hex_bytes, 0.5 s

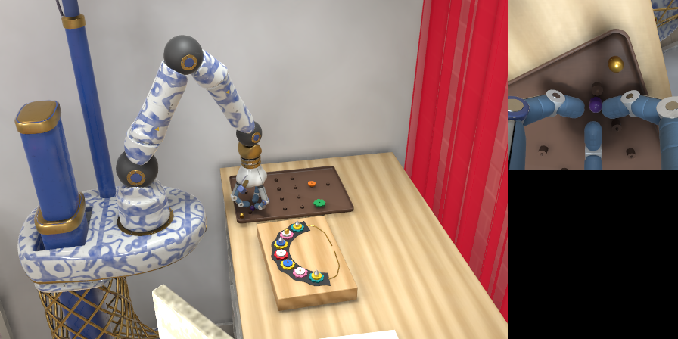R -39 1011 1462, 1 100 1, -67 0 74, 20, tips 0 -19 132, 15 9 133, -16 9 133. Base. Camera 1871, -2 52 86, 100 4 0

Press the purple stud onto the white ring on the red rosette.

80D819884800800800DA1800800800800800800800800800800800800
